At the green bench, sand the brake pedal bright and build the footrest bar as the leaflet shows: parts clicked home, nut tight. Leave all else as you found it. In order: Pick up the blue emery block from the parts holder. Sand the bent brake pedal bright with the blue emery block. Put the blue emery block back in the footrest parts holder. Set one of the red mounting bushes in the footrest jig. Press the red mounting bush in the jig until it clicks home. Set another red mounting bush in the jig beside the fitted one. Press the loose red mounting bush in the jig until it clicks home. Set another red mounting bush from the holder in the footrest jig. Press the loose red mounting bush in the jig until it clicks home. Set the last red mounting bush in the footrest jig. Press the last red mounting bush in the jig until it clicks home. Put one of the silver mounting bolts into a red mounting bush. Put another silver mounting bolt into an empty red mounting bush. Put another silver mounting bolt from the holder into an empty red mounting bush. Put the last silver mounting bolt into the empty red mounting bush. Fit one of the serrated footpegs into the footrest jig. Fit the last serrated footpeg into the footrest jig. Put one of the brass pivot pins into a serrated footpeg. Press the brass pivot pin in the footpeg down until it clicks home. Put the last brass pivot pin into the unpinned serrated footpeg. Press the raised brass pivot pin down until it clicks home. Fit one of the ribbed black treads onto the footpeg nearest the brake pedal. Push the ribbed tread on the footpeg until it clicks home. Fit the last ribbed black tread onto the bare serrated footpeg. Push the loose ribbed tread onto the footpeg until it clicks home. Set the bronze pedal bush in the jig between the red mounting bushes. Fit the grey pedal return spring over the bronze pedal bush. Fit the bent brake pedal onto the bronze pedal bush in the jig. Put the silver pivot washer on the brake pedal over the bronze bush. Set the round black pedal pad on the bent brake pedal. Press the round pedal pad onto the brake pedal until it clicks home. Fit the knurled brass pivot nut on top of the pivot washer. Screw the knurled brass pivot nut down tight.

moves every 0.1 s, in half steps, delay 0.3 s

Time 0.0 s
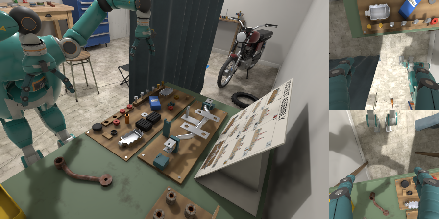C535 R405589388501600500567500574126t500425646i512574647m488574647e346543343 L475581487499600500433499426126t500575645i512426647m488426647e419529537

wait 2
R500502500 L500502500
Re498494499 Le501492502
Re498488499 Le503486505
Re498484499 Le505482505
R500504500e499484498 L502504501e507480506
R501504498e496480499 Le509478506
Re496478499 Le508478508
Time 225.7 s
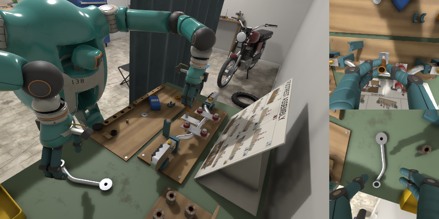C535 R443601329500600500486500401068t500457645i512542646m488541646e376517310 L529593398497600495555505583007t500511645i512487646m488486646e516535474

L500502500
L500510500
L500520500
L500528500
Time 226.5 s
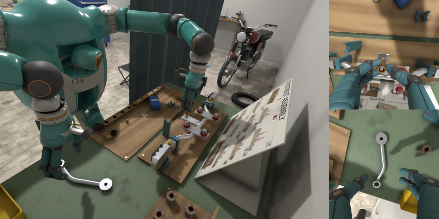C535 R443601329500600500486500401068t500457645i512542646m488541646e376517310 L529598398497600495555505583007t500511645i512487646m488486646e516538474

hold
hold
hold
Lt500493497i500506498m500507498
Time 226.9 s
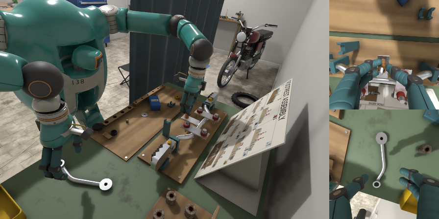C535 R443602329500600500487500401068t500457645i512542646m488541646e376517310 L529601398497600495555505583007t500511645i512487646m488486646e517539474

L500498500t500498499i500502499m500502499
Lt500501500i500499500m500499500
L498494499500498500500t500502500i500498500m500498500
L482476497500488500500t500503500i500497500m500497500
L459460491500476500500t500504500i500496500m500496500
L429468481500458500500t500514500i500489500m500488500
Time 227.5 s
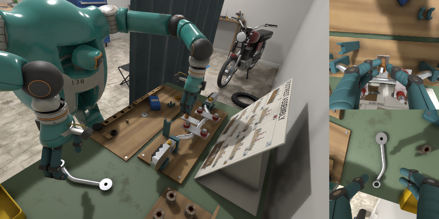C535 R443601329500600500486500401068t500457645i512542646m488541646e376517310 L529601398497600495555505583010t500512645i512486646m488485647e517539474

L407484477502442501500t500513500i500491500m500491500
L399494475504436501500t500509500
L399498475502436501500t500502500m500499500e491488462
L399502475502434501500e489488458
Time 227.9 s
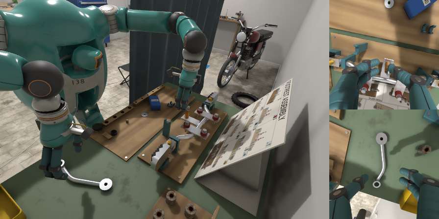C535 R443601329500600500486500401068t500457645i512542646m488541646e376517310 L518594395499600495533505594028t500522646i512478647m488477647e516535473

L399500477501434502500
L399500477501434502500
L397502474501434502500
L399508477501434502500
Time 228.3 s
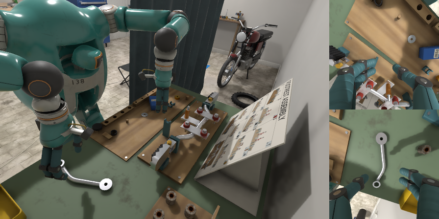C535 R443601329500600500486500401068t500457645i512542646m488541646e376517310 L498594391501600497491503600036t500527646i512474647m488474647e515533466

L402518478501438502500
L414538481501444502500e474514443
L428556485501452502500e474524451
L449560488499466502500e480532466
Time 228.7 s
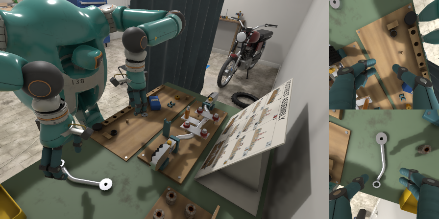C535 R443602329500600500486500401068t500457645i512542646m488541646e376517310 L476595386502600499445502583036t500527646i512474647m488474647e510533453

L469550492499478502500
L486532498
L496508499
hold
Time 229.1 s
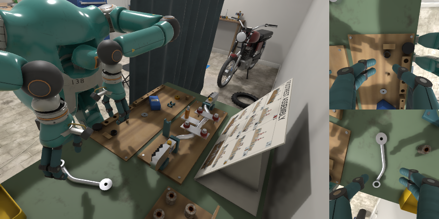C535 R443601329500600500486500401068t500457645i512542646m488541646e376517310 L459606383501600500419500558036t500527646i512474647m488474647e504539442

hold
hold
hold
hold
L499524502500498500500
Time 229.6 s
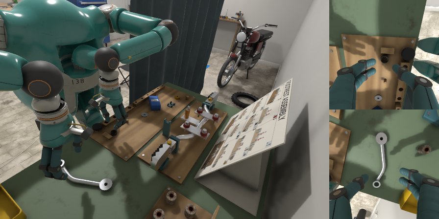C535 R443601329500600500486500401068t500457645i512542646m488541646e376517310 L458609382500600500417500556036t500527646i512474647m488474647e504540441

L497548503
L497556503
L498550501
L500530500
L500510500
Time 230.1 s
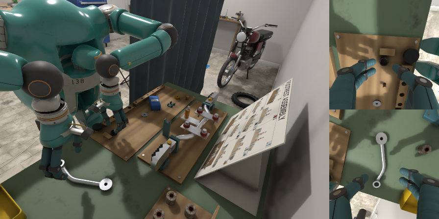C535 R443602329500600500486500401068t500457645i512542646m488541646e376517310 L458615383500600500417500555036t500527646i512474647m488474647e504543441

hold
L500502500
Lt500496500i500504500m500504500
Lt500495500i500505500m500505500
Lt500495500m500505500
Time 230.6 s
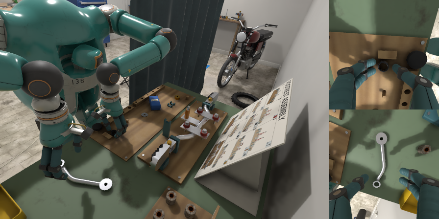C535 R443601329500600500486500401068t500457645i512542646m488541646e376517310 L458621383500600500417500555036t500527646i512474646m488474647e503548441

Lt500494500i500505500m500505500
Lt500494500i500505500m500505500
Lt500494500i500505500m500505500
Lt500494500i500505500m500505500
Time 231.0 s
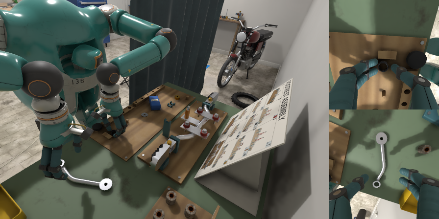C535 R443601329500600500486500401068t500457645i512542646m488541646e376517310 L457621383500600500417500555028t500523646i512479646m488479647e503548441

Lt500494500i500505500m500505500
Lt500497499i500501500m500501500
Lt500485493i500510496m500510496
Lt500472486i500520491m500520491
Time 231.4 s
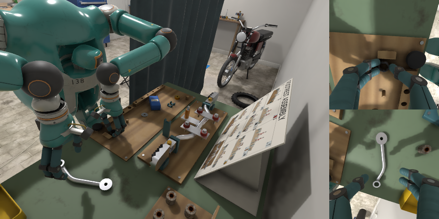C535 R443601329500600500486500401068t500457645i512542646m488541646e376517310 L457620383499600500417499555019t500519646i512483647m488484647e503548441

Lt500466479i500526486m500527486
Lt500467480i500526487
Li500526487
Lt500468481
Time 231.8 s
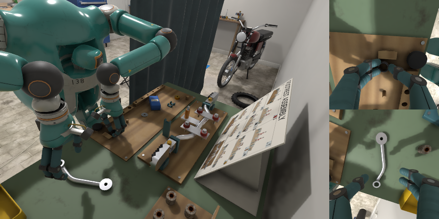C535 R443602329500600500486500401068t500457645i512542646m488541646e376517310 L458621383500600500417500555014t500516645i512485646m488485646e503548441

Lm500527486
hold
Rm500501500
Rt500495502i500505502m500505502
Rt500485503i500515503m500515503
Rt500477501i500524501m500524501
Rt500475498i500524498m500522499
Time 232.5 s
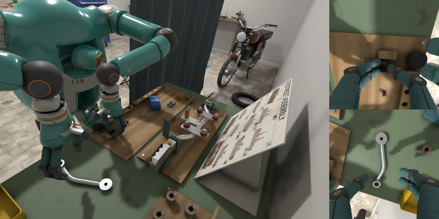C535 R443601329500600500486500401071t500456646i512543647m488543647e376517310 L458621383500600500417500555013t500516644i512485646m488485646e503548441

Ri500517498m500518498
Rt500490498m500510498
Rt500496499
Rt500499500
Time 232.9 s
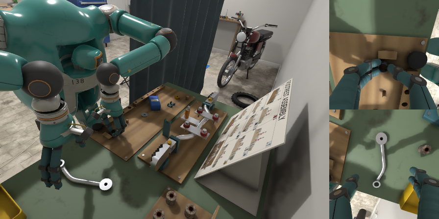C535 R443601329500600500486500401120t500430647i512568648m488567648e376517310 L458621383500600500417500555013t500516644i512485646m488485646e503548441

R500504500t500505500i500496500m500496500 L500500500
R500528500t500513500i500488500m500488500 L500492500
R500552500t500512500m500489500 L500480500
R501560498t500510499i500490499m500490499 L500466500
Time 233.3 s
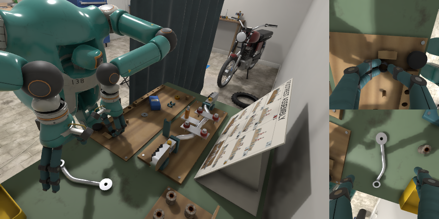C535 R443602329500600500486500401126t500426646i512573647m488573647e376517310 L458621383500600500417500555013t500516644i512485646m488485646e503548441

R501552498500502500500t500507499i500490499m500490499 L502456499
R500530500t500505500i500489500m500489500 L506442500500504500500t500469482m500528486e505460505
Rt500505500i500489500m500488500 L512428503500510500500e508450510
R500500500t500506500i500488498m500488497 L523414506500516500500
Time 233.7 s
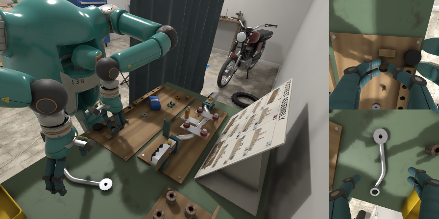C535 R443612329500600500486500401103t500440645i512559647m488559647e378521309 L458615383500600500417500555013t500516644i512485646m488485646e504545441

Rt500508500i500489494m500488493 L537408508500524500500
R500500500t500508500i500487487m500487486 L559420512500536500500
Rt500509498i500488486m500488487 L577444514502548501500
Rt500509494i500489490m500489491 L588470518502556501500
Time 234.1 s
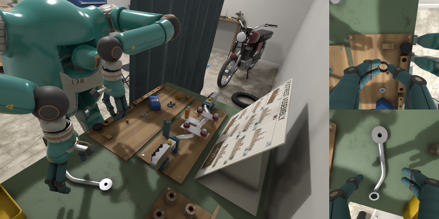C535 R443614329500600500486500401077t500448645i512543644m488542643e380523309 L463596384500600500424501565013t500516644i512485646m488485646e506533446

Rt500509491i500490496m500490497 L592488519500558500500
Rt500511487i500492499m500494499 L594498521500558500500
Rt500511490m500495500 L592500519501560498500
Rt500509494i500497500 L592502519501560498500
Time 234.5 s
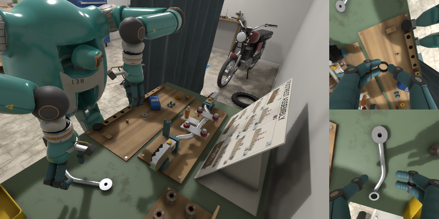C535 R443615329500600500486500401054t500458642i512529631m488529631e379523309 L479588387500600500450500587013t500516644i512485646m488485646e510530454

Rt500506498 L592500519501560498500
Rt500505499 L592500521501560498500e508500531
Rt500505500 L592500519500560500500e507498527
L590504518500558500500e505502520
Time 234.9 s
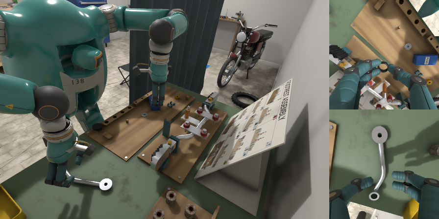C535 R443614329500600500486500401033t500472630i512522631m488522631e379523309 L502588391500600500498500600013t500516644i512485646m488485646e514532466

L584506518501556498500
L571506515499548498500
L555510513500536500500
L529506506501520498500
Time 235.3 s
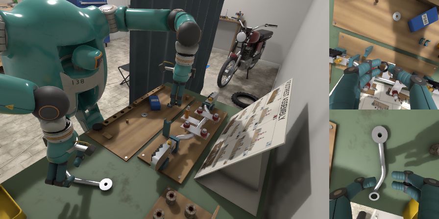C535 R443614329500600500486500401029t500476630i512522631m488522631e379523309 L519588395499600500535500594013t500516644i512485646m488485646e515532469

hold
L500500500
hold
hold
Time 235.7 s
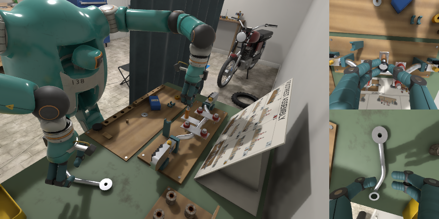C535 R443614329500600500486500401028t500477630i512522631m488522631e379523309 L529590397500600500555500583013t500516644i512485646m488485646e516534471

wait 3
Lt500469483i500526487m500529485
hold
hold
L500512500498500501500
L501522502497500503500
L503526503497500503500
L503524503495500503500
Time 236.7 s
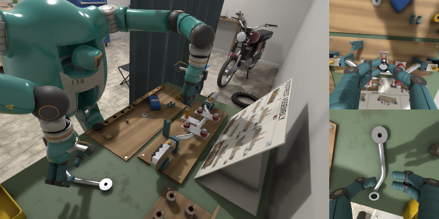C535 R443614329500600500486500401028t500477630i512522631m488522631e379523309 L529590397500600500555500583013t500516645i512485646m488485646e516534471

L502522501
L500518500
hold
hold
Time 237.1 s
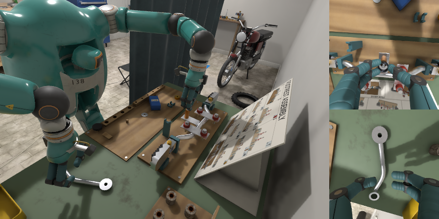C535 R443614329500600500486500401028t500477630i512522631m488522631e379523309 L529595397498600497555503583013t500516645i512485646m488485646e516537473

L500508500
hold
hold
L498506501
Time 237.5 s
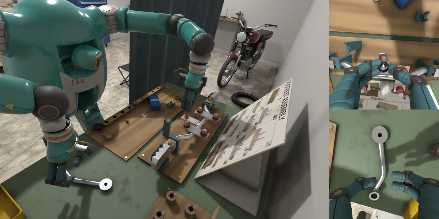C535 R443615329500600500486500401028t500477630i512522631m488522631e380523309 L529596397498600496555504583013t500516645i512486645m488485646e516538473

L495504503
L496504501
L497504497
L501498496
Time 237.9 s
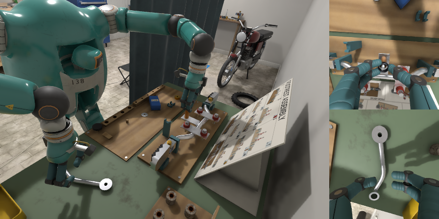C535 R443615329500600500486500401028t500477630i512522631m488522631e380523309 L529596397498600496555504583013t500516645i512487645m488485646e516538473

L502498494
L503498495
L507500498
L506500502
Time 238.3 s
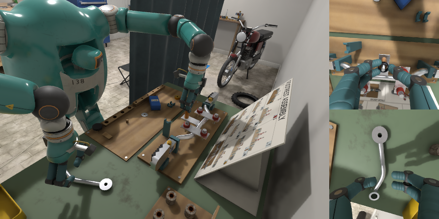C535 R443614329500600500486500401028t500477630i512522631m488522631e379523309 L529597397498600497555504583013t500516645i512486645m488485646e516538473

L505500503
L505500505
L500500506
L499502502
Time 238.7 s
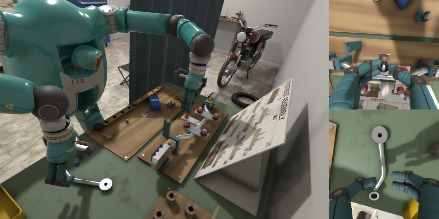C535 R443614329500600500486500401028t500477630i512522631m488522631e379523309 L529597397498600497555504583013t500516645i512486645m488485646e516538473

hold
L501502498
hold
hold
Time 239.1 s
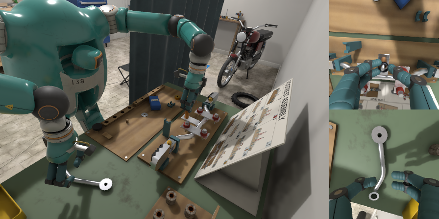C535 R443614329500600500486500401028t500477630i512522631m488522631e379523309 L529597397498600497555504583013t500516645i512486645m488485646e516538473

L500512500t500468482i500526487m500530483
L500520500t500466480i500527486m500531482
L499528502
L501532502
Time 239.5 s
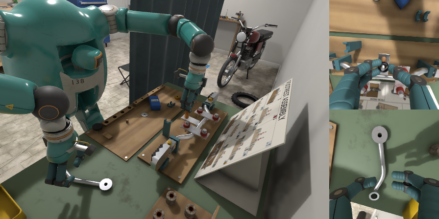C535 R443614329500600500486500401028t500477630i512522631m488522631e379523309 L529597397498600497555504583013t500516645i512486645m488485646e516538473

L502538501
L501540502t500464477m500528486
L501542502
L501538502
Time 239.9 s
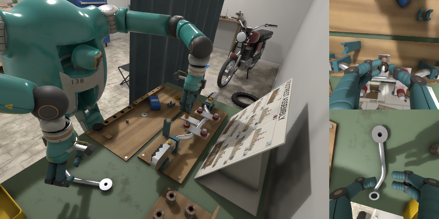C535 R443615329500600500486500401028t500477630i512522631m488522631e380523309 L529599397498600496555504583013t500516645i512487645m488485645e516540473

L501532502
hold
hold
hold
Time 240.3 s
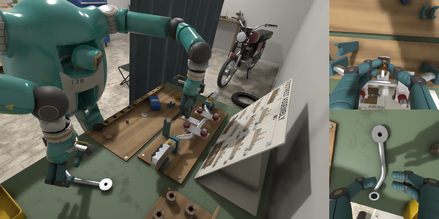C535 R443615329500600500486500401028t500477630i512522631m488522631e380523309 L529604397498600496555504583013t500515644i512486645m488485645e516542473

L502520501502486501500e499500498
L502522501502478501500
L502522501502496501500
L502524501502518501500
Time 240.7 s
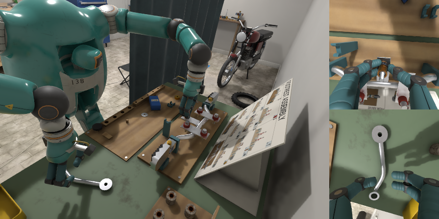C535 R443615329500600500486500401028t500477630i512522631m488522631e380523309 L529604397498600496555504583013t500515644i512486645m488484645e516543473

L502524501502530501500
L502522501502528501500
L501522502502506501500
L501520502500484500500
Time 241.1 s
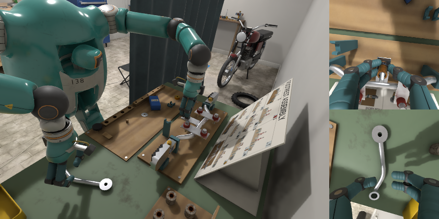C535 R443614329500600500486500401028t500477630i512522631m488522631e380523309 L529605397498600496553504584013t500515644i512486645m488484646e516542473

L501520502500484500500
L502518501502492501500
hold
hold
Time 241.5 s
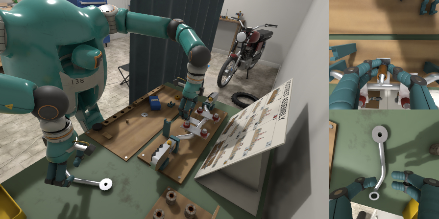C535 R443614329500600500486500401028t500477630i512522631m488522631e380523309 L529606397498600496558504581013t500515644i512486645m488484646e516543473

R502524501
R501548502
R501558502500498500500
R502554501e521520499
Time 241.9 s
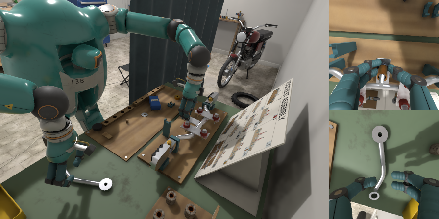C535 R443614329500600500486500401028t500477630i512522631m488522631e380523309 L529606397498600496555504583013t500515644i512486645m488484646e516543473

R502534499
hold
hold
hold
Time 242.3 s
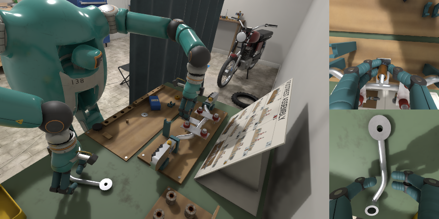C535 R443627330500600500486500401028t500477630i512522631m488522631e384528309 L529606397498600496555504583013t500515644i512486645m488484646e516543473

hold
hold
R502502499
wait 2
Rt500503500i500496500m500496500
R502502499t500504500i500495500m500495500
Ri500495500m500495500
Rt500503500i500495500m500495500
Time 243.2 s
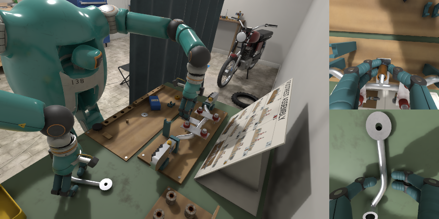C535 R443627330500600500486500401027t500477630i512521631m488521631e384528309 L529606397498600496555504583013t500515644i512486645m488484646e516543473

Rt500503500i500495500m500495500
Rt500503500i500495500m500495500
Rt500504500i500495500m500495500
Rt500504500i500495500m500495500
